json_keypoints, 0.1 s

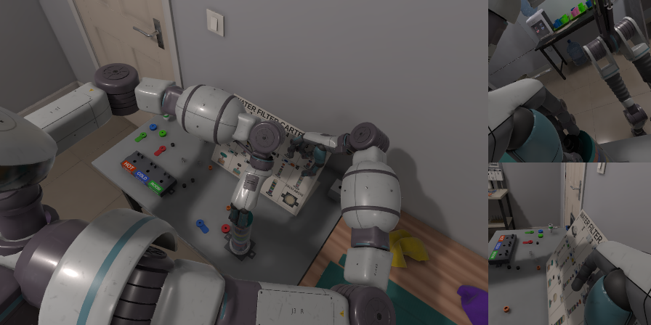R 614 -420 244, -33 33 -88, 71 71 0, 39, tips 22 17 145, 22 98 146, 9 54 93. L 375 -305 254, -4 -2 -100, 100 0 -4, 24, tips 22 -35 153, 34 -80 155, 9 -79 155. Base. Camera -24 -402 1063, 57 15 -81, 31 -95 4
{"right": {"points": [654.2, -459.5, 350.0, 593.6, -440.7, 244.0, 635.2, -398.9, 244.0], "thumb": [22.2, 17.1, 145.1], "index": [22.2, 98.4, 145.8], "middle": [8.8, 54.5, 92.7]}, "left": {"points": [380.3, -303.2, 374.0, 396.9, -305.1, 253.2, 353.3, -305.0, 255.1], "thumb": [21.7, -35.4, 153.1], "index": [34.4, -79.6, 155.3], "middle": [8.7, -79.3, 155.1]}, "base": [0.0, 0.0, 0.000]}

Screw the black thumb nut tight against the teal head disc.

{"right": {"points": [654.1, -459.9, 349.7, 593.5, -440.9, 243.7, 635.2, -399.1, 243.8], "thumb": [22.1, 17.0, 145.1], "index": [22.2, 98.6, 145.9], "middle": [8.8, 54.6, 92.3]}, "left": {"points": [379.0, -307.8, 374.6, 387.4, -312.2, 254.1, 361.7, -298.7, 255.3], "thumb": [22.3, -46.9, 150.2], "index": [32.8, -70.4, 152.8], "middle": [8.6, -71.8, 152.5]}, "base": [0.0, 0.1, 0.000]}
